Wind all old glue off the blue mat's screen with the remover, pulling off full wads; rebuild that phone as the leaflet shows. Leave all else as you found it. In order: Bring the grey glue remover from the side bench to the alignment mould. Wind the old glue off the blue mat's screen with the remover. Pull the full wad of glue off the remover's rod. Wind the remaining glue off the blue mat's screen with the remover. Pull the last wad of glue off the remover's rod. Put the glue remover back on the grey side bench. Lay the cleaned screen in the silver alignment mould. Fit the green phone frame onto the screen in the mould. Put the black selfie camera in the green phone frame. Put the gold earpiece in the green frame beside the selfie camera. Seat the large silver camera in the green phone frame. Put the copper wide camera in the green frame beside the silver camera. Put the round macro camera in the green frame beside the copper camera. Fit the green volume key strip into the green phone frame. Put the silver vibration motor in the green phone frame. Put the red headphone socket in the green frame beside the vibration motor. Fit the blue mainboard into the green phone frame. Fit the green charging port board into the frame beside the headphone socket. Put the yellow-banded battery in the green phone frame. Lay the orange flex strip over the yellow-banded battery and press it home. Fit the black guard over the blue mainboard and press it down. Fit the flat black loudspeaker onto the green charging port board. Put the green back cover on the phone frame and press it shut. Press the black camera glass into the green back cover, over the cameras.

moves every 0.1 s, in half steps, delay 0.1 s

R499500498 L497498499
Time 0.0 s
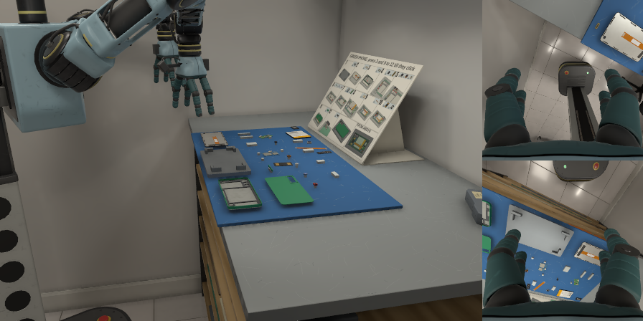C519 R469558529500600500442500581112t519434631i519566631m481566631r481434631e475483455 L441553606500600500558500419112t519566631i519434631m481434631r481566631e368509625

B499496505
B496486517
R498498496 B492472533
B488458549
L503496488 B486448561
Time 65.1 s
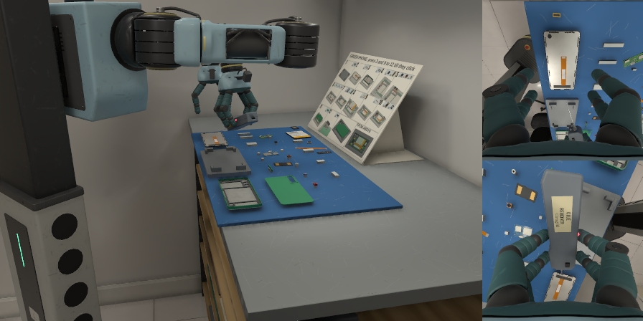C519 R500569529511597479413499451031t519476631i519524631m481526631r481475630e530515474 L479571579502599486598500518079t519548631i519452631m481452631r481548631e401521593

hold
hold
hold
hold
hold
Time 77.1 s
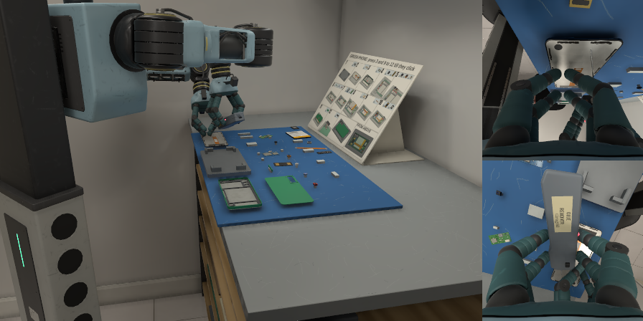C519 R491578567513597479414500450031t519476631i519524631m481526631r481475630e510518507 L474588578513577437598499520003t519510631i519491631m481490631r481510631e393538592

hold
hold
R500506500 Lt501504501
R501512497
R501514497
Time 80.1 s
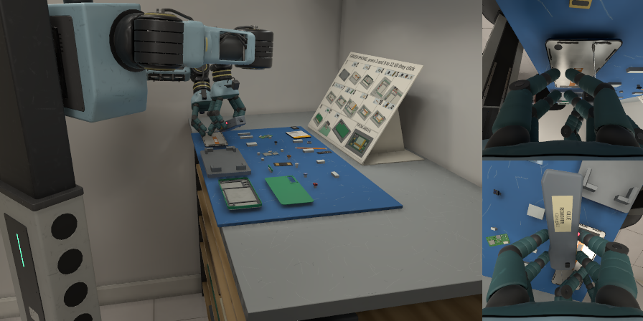C519 R492581568512597479413500450031t519476631i519524631m481526631r481475630e510520507 L474588578513577437598499520006t519511631i519489631m481490631r481510631e393538592

R504500498 Lt500499500
Lt500499501
R502500499 Li500495502
R502500499
R502500499
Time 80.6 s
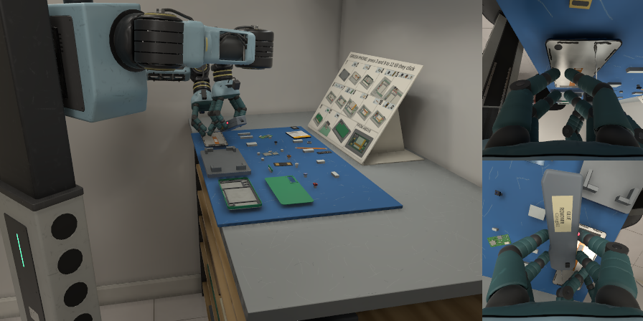C519 R493581568512597479413500450031t519476631i519524631m481527631r481475630e510520507 L474588578513577437598499520005t519510632i519489632m481490631r481510631e393538592

R502500499 Li500496502
R502500499497500499500
R502500499
R502500499 Lt500500499
Li500497501
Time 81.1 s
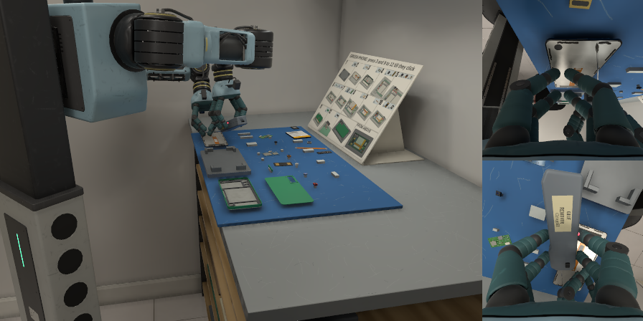C519 R493581568513597478413500450031t519476631i519524631m481527631r481476630e510520507 L474588578513577437598499520005t519510632i519489632m481490631r481510631e393538592

R502500499
R504500500
hold
hold
R502500499
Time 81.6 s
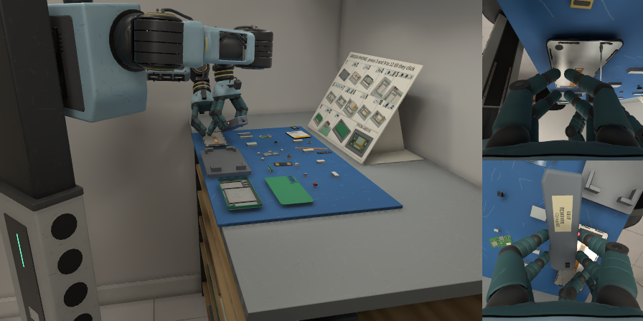C519 R494581568512597478413500450031t519476631i519524631m481527631r481476630e510520507 L474588578513577437598500520004t519510631i519490631m481490631r481510631e393538592

Lt500501501
R502500499
R502500499
Li500497502
R502500499
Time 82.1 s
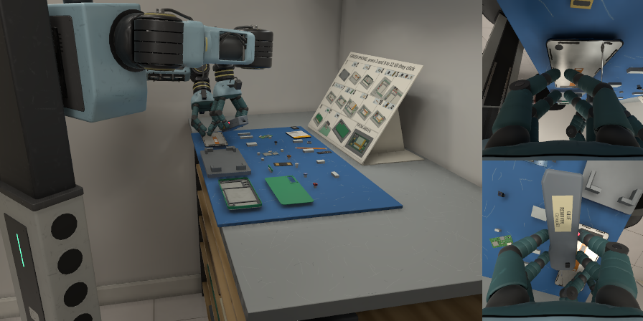C519 R494581568513597478413500450031t519476631i519524631m481527631r481476630e510520507 L474588578513577437598500520004t518509631i519490631m481490631r481510631e393538592

R504500498
hold
hold
R502500499
R502500499
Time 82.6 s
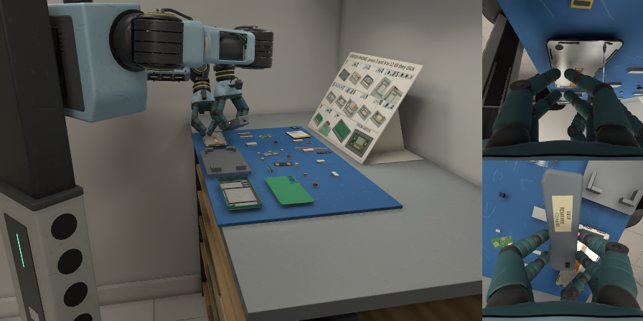C519 R494581568513597478413500450031t519476631i519524631m481527631r481476630e510520507 L474588578513577437598500520004t518510631i519490631m481490631r481510631e393538592

Lt500502500
R502500499
R504500498
Li500497502
Lt501500501
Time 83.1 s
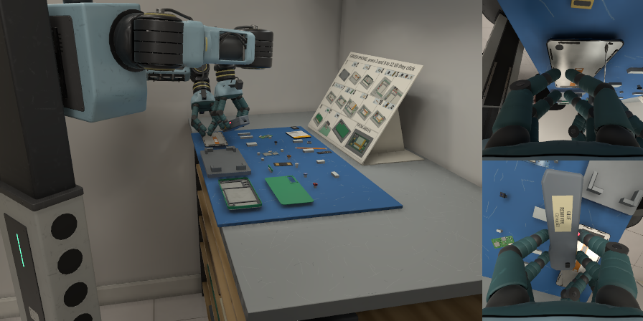C519 R495581568513597478413500450031t519476631i519524631m481527631r481476630e510520507 L474588578513577437598500520005t518511631i519490631m481490631r481510631e393538592

R502500499
R503500501
hold
R502500499
R504498498
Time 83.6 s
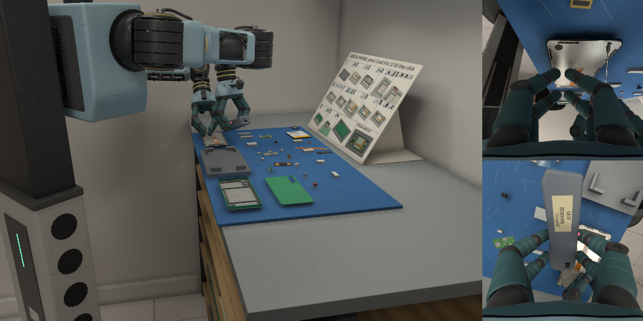C519 R495581568513597478413500450031t519476631i519524631m481527631r481476630e510520507 L474588578513577437598499520005t519510631i519490631m481490631r481510631e393538592

R504494498
R505490497500500500500 Lt501500500i500498501
R509490496
R510492493
R512498492
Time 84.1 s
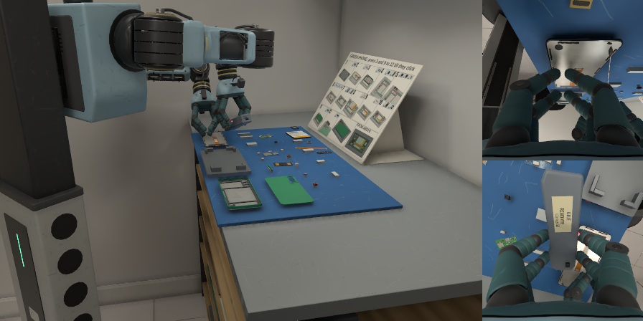C519 R496579568512597478413500450031t519476631i519524631m481527631r481476630e510519507 L474588578513577437598499520005t519510631i519489631m481490631r481510631e393538592

R512504492
R510508493
R506508493 Lt500500499
hold
R501502497
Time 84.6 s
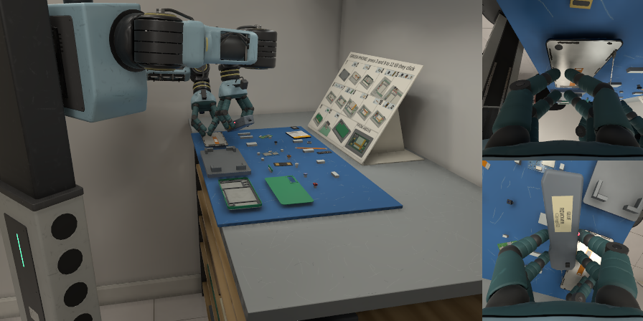C519 R498580567512597478413500450031t519476631i519524631m481527631r481476630e512519505 L474588578513577437598500520004t519510631i519490631m481490631r481510631e393538592

Li500498501
Li500498501
hold
Lt500500501
Lt500501501i500499501m500501500r500499500
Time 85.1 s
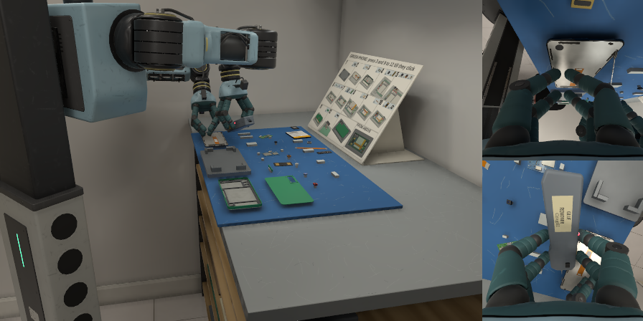C519 R498581567512597479413500450031t519476631i519524631m481527631r481476630e512520505 L474588578513577437598500520004t519510630i519490631m481490631r481510631e393538592

Lt500498499i500505498m500506498r500494498
Lt500494497i500511495m500511495r500489495
Lt500495498i500509497m500507497r500492497
Lt500498500i500505499r500495498
R501500497 Lm500504498r500496498
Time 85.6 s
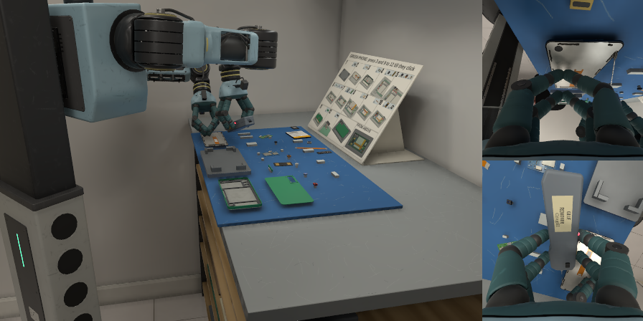C519 R498581567512597479413500450031t519476631i519524631m481527631r481476630e512520505 L474589578513577437598500520000t518507629i519494629m481494630r481506630e393538592

L498506496i500503499
Lt501500500i500501500m500502499r500498499
Li500500501m500501500r500499500
R499500498 Lt501501501i500499501m500499500r500501500
Lt500502501i500498501
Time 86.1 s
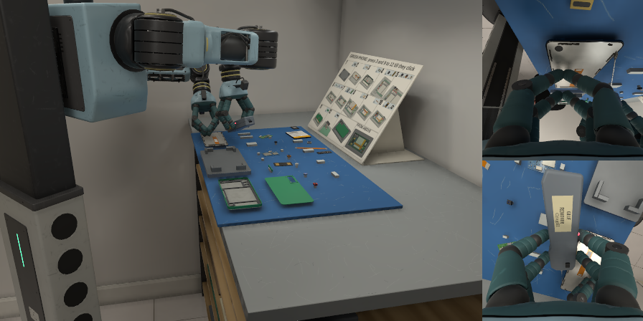C519 R499581567512597479413500450031t519476631i519524631m481527631r481476630e512520505 L474589578513577437598499520000t518507629i519495629m481493630r481507630e393538592

hold
hold
Lt501501501i500499501m500501500r500499500
Lt501500500i500500501m500503499r500497499
Li500501500
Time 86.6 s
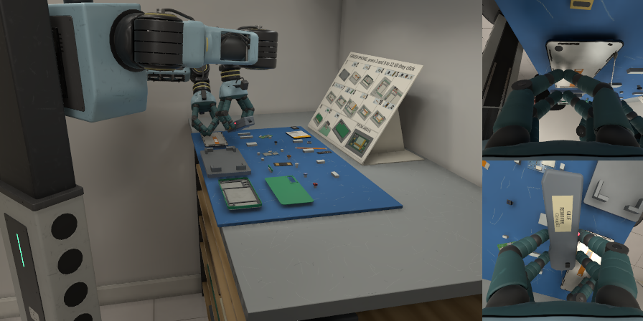C519 R499581567512597479413500450031t519476631i519524631m481527631r481476630e512520505 L474589578513577437598499520000t518508630i519494629m481492630r481508630e393538592

Lm500502499r500498499
Li500500501
hold
Lt501499500i500501500m500503499r500497499
hold
